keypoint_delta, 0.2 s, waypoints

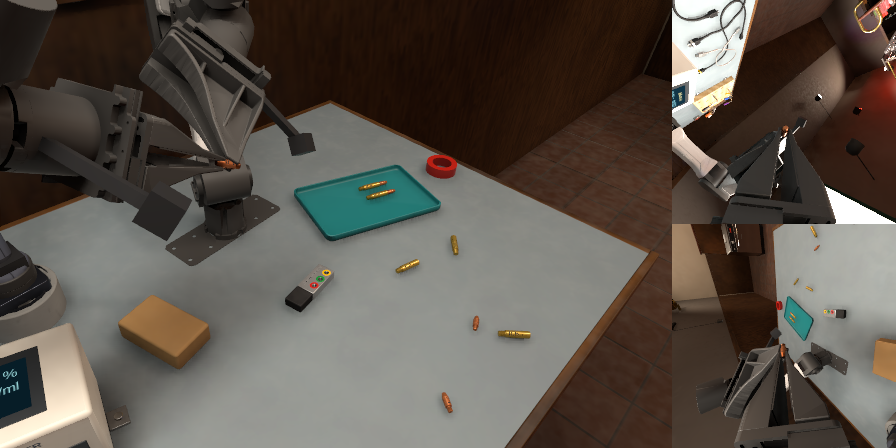R -94 221 357, 53 49 69, -20 86 -46, 6. L -82 229 380, -2 13 -99, 64 -76 -11, 9. Camera 527, 3 62 78, 100 -5 0

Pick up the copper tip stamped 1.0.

R500500500499504498501496502 L500499500512486498489513501
